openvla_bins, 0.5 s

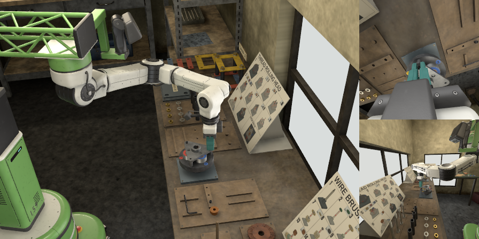R 122 104 1637, 5 81 58, -11 58 -81, 9. Base. Camera 1962, -5 -81 -58

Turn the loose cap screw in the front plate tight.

127 128 128 129 142 138 1 128 128 128
